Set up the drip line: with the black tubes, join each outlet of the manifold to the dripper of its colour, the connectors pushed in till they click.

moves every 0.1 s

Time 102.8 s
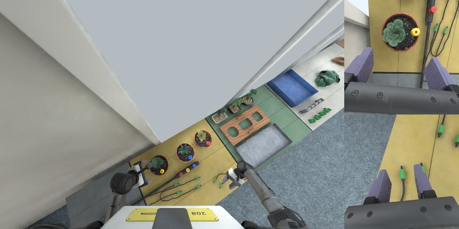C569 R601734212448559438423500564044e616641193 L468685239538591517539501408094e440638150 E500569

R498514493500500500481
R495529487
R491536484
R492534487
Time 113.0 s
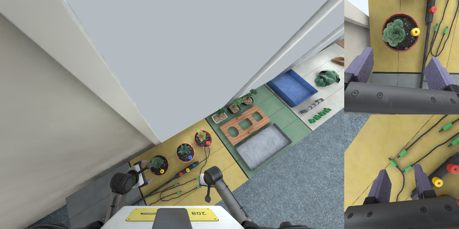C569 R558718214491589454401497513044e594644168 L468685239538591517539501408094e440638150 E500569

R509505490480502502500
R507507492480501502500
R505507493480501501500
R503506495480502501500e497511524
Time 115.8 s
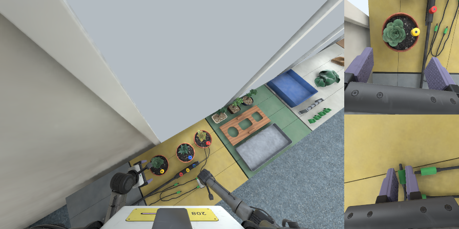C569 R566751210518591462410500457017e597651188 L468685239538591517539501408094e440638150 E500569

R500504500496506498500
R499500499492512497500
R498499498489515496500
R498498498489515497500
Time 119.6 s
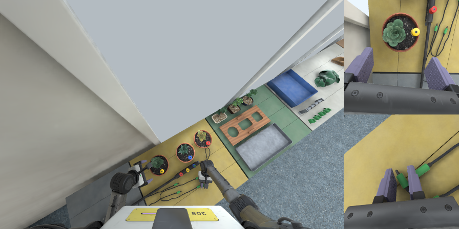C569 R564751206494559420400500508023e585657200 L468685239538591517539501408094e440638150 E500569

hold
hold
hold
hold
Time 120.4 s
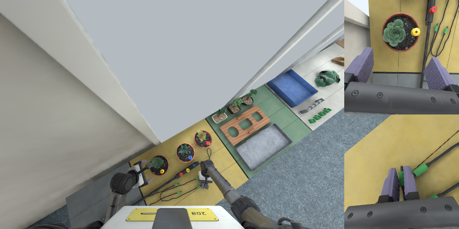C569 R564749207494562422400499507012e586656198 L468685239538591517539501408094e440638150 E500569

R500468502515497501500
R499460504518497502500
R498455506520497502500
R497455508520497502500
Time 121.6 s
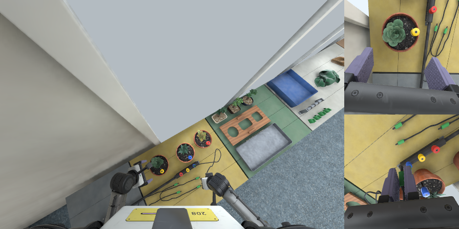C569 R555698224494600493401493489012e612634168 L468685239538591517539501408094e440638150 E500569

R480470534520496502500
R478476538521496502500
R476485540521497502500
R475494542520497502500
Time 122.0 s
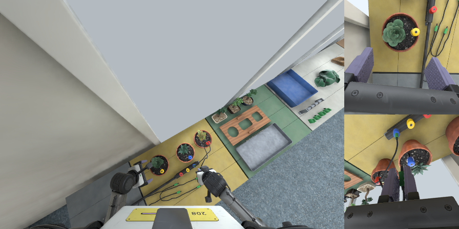C569 R546689240491597521402495483012e607638170 L468685239538591517539501408094e440638150 E500569

R475508540520497502500
R478520536521497502500
R484532526521496502500
R490538518520496502500e491504498
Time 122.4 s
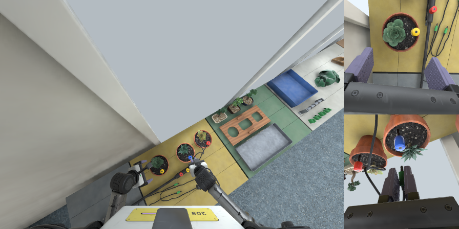C569 R538699253487587548403499476012e600644173 L468685239538591517539501408094e440638150 E500569

R496533508514497501500e493502497
R498521502e495502499
R500510499
hold
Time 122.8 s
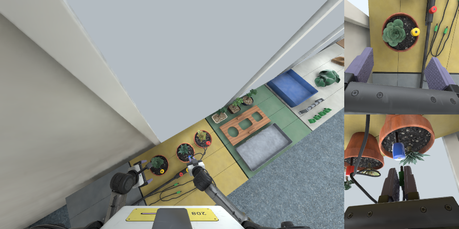C569 R537706254486582555403500475012e598645172 L468685239538591517539501408094e440638150 E500569

hold
hold
R502504500501500499500
R502509500502500498500
R501511500
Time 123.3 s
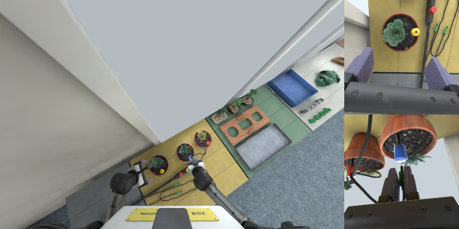C569 R538708254487582556403502475012e597645172 L468685239538591517539501408094e440638150 E500569

R500510500
R501508500
R500506500
hold
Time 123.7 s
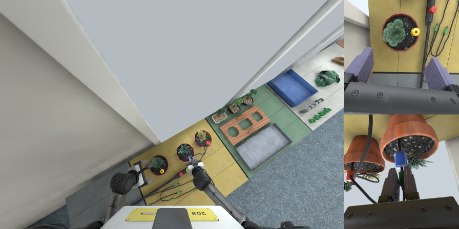C569 R538711254487581557403502475012e596645172 L468685239538591517539501408094e440638150 E500569

hold
R500502500
hold
R500503500
R500505499
R500507499498500500500
R501509498
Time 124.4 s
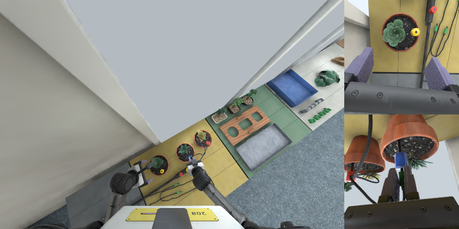C568 R533712251487581557403502475012e591645169 L464685236538591517539501408094e435638147 E500569

R501510498497500499500
R501512497
R501514497
R501517496
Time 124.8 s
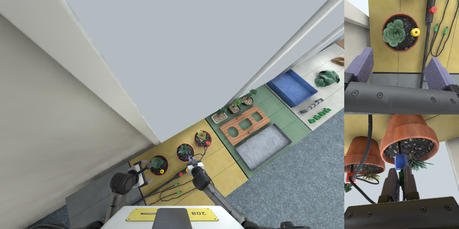C568 R533713251486581557403502474012e591645169 L464685236538591517539501408094e435638147 E500569

R501518496495500498500
R501514496
hold
R501510497497500499500
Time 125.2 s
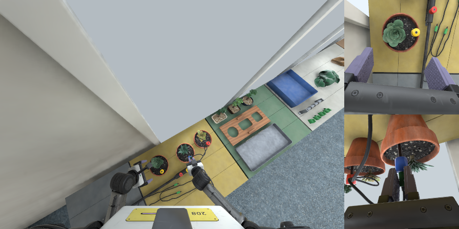C568 R533714251486581557403502475012e590646169 L464685236538591517539501408094e435638147 E500569

R501506498498500499500
R501502499
R500500500499500499500
R500499500
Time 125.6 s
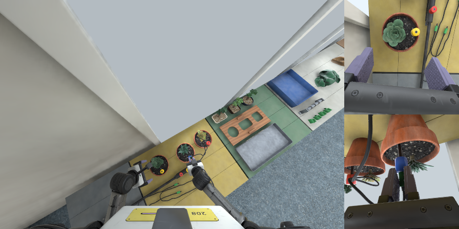C569 R538713254487581557403502475012e595646172 L468685239538591517539501408094e440638150 E500569

hold
hold
R500499500500500500532
hold
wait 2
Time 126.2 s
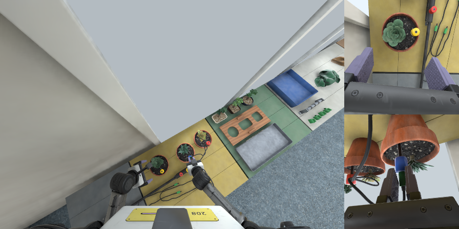C569 R538713255487581557403502475020e595646172 L468685239538591517539501408094e440638150 E500569

hold
hold
hold
hold
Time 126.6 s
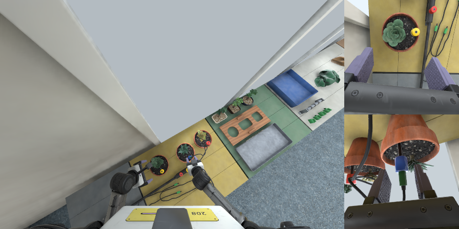C569 R538713254487581557403502475044e595646172 L468685239538591517539501408094e440638150 E500569

R501497498
R502491494
R503483489
R503477485e511488487
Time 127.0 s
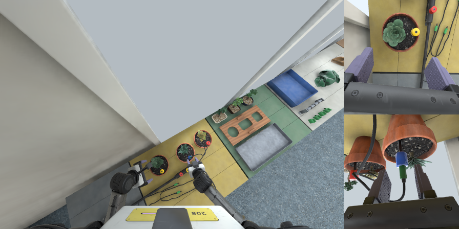C569 R538708251487581557403502475044e597644170 L468685239538591517539501408094e440638150 E500569

R509470485499498500500e522484491
R520463486497493499500e540478499
R533462491496490498500e556472511
R543468497496489498500
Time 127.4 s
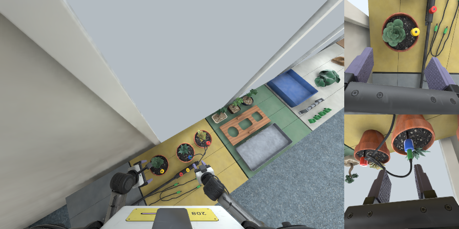C569 R548694246483584552406502465044e611635169 L468685239538591517539501408094e440638150 E500569

R550475502496488498500
R553481505495488498500
R554484506495488498500
R554487508495488499500
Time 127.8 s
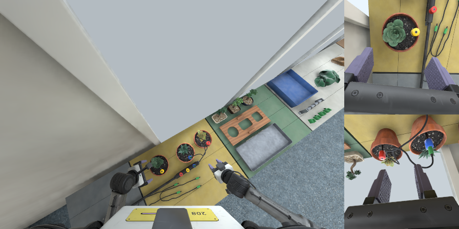C569 R570686248477588542414502450044e638616182 L468685239538591517539501408094e440638150 E500569

R553490508496489499500
R551492509496490498500
R543494507496491498500
R534496506497493499500
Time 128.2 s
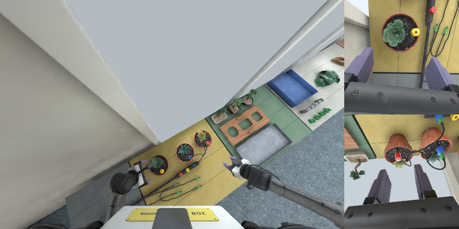C568 R584683248473590534422500438044e648591196 L464685236538591517539501408094e435638147 E500569

R522498504498496500500
hold
R502500500500499499500
hold
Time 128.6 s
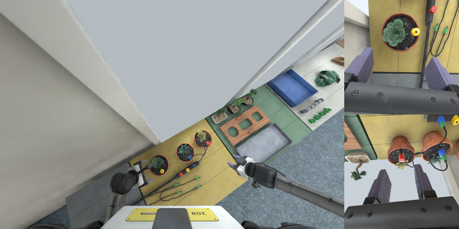C569 R593682252473591532423500436044e655584205 L468685239538591517539501408094e440638150 E500569

hold
B501500503
B502497513
B504493527
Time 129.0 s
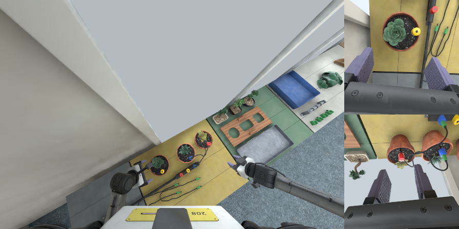C569 R593683253473591532424500435044e655584204 L468685239538591518540501408094e440638150 E500569

R501500500 B506488542
B508484555
B509481565
B510479572
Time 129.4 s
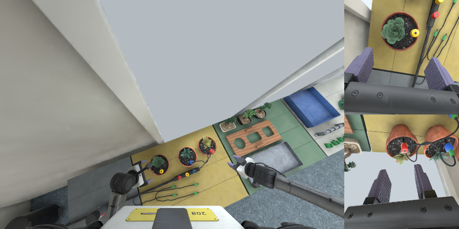C569 R589684252472591531425500434044e652586202 L465686235538591518541501409094e436639147 E500569

B509477577
B507477577
B506477575
B504478570
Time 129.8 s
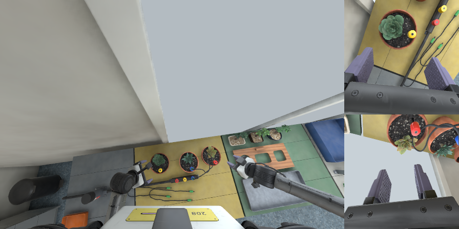C569 R588682251472591531425500434044e650584201 L463684235538591518541501409094e434637147 E500569

B503480563
B502484551
B501489539
B500493524
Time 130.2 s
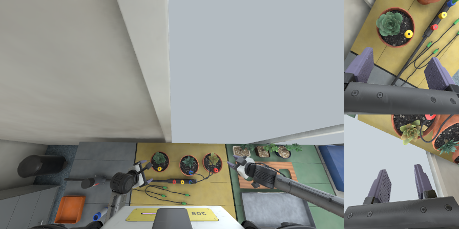C569 R587681243473591532424500435044e649583194 L462683228538591518540501408094e433636140 E500569

hold
hold
hold
hold
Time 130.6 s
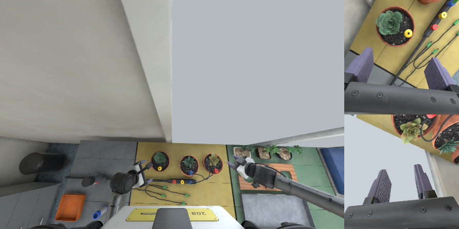C570 R587681242473591532423500436044e649583194 L462683229538591517539501408094e433636140 E500569

hold
L507506488500503497460
L514514476501507493460
L520523464501510491460
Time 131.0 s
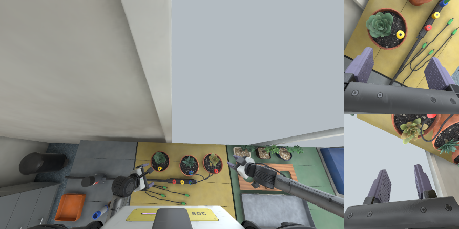C570 R587681242473591532423500436044e649583194 L466687223545588515533500406094e432633137 E500569

L523528462501512489500
L523533462501513488460
L521537463501513487463
L519541467501513488500
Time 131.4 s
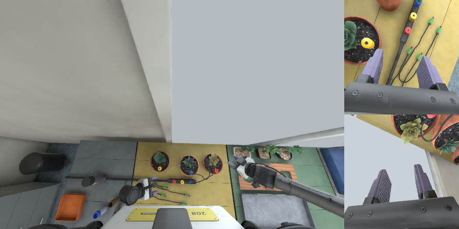C570 R587681242473591532423500436044e649583194 L475701207561579507515497401058e425628134 E500569

L517543471501513488500
L514546476501513488500
L511548480501513488500
L508548486501512489500
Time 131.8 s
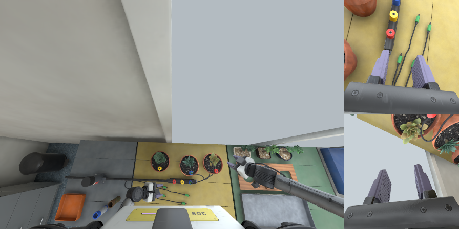C570 R587681242473591532423500436044e649583194 L481720197574567495496498400044e418635143 E500569

L506545491501511490500
L503537495501509492500
L501527498501507494500
L500514499500504496500
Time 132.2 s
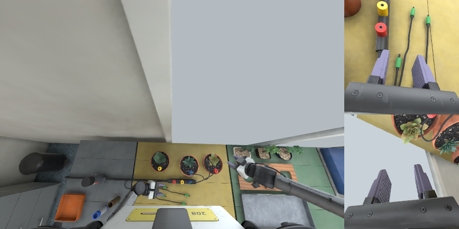C570 R587681242473591532423500436044e649583194 L482734195580559487484500401044e418644155 E500569

hold
hold
L500500500
L501501500500500501474
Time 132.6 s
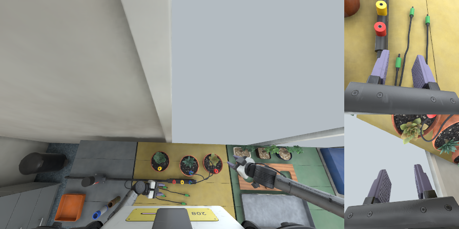C570 R587681242473591532423500436044e649583194 L482735195580558487484500401044e419644157 E500569

L502507499
L504512499
L505515499
L505515499
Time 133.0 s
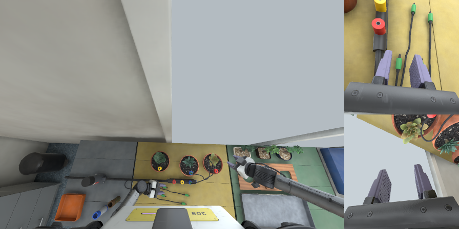C570 R587681242473591532423500436044e649583194 L483740195580559487484500401030e421646159 E500569

L504515499
L505515500
L505515499
L504515499501500501500
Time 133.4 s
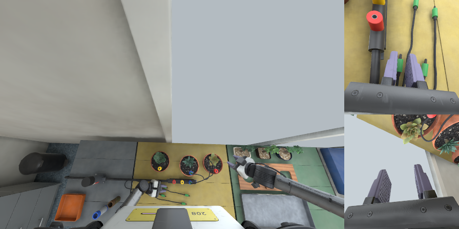C570 R587681242473591532423500436044e649583194 L485746194580559487484500401018e426649163 E500569

L502512499
L501509500
L500505500
hold
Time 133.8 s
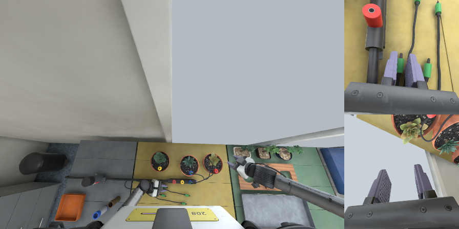C570 R587681242473591532423500436044e649583194 L486749194580559487484500401018e428650165 E500569

hold
hold
L500502501500500500482
hold
hold
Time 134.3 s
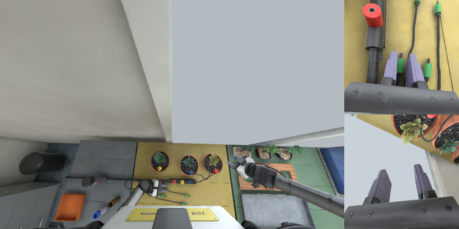C570 R587681242473591532423500436044e649583194 L486749194580559487484499401018e428651166 E500569

hold
L500502501
hold
L500499502504503502500
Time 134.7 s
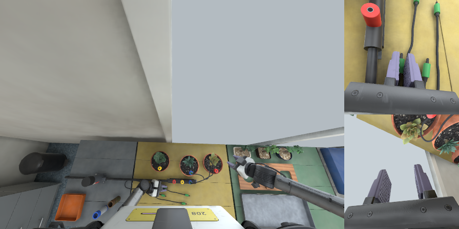C570 R587681242473591532423500436044e649583194 L486749194580559486483499401012e428651166 E500569

L500494500510508504500
L500488499514512506500
L500482495514513507500
L500479495514513506500
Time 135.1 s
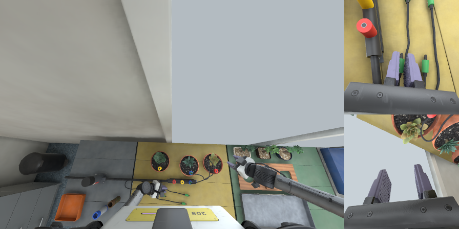C570 R587681242473591532423500436044e649582194 L486743193572568485467515407012e424648161 E500569

L500478495514513506500
L501479496514513506500
L502479497514513506500
L504479497515513506500
